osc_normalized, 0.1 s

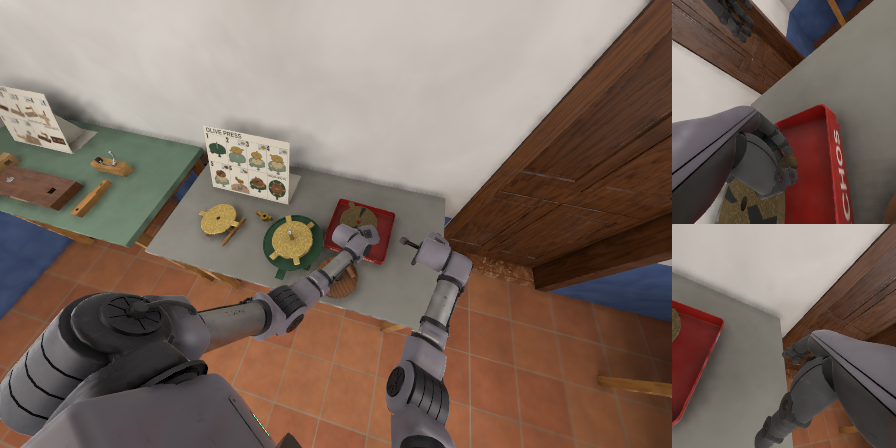R 645 11 185, 0 0 -100, 100 0 0, 96, tips 15 -12 123, 26 105 124, 5 106 125, -16 106 122, -40 102 103. L 587 203 62, 17 18 -97, -82 57 -4, 17, tips 16 -29 124, 22 -61 125, 5 -61 126, -12 -43 56, -28 -40 51. Base. Camera 208 43 948, 36 32 -88, 66 -75 0

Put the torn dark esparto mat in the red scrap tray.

[0.000, 0.000, 0.000, 0.000, 0.000, 0.000, -1.00, 0.000, 0.000, 0.000, 0.000, 0.000, 0.000, 0.000, 0.000, 0.000, 0.000, 0.000, 0.000, 0.000, 0.000, 0.000, 0.002, 0.000, -0.061, -0.012, 0.006, -0.005, 0.94, 0.000, 0.000, 0.000, 0.000, 0.000, 0.000, 0.000, 0.000, 0.000, 0.000, 0.000, 0.000, 0.000, 0.000, 0.000, 0.000, 0.000, 0.000]
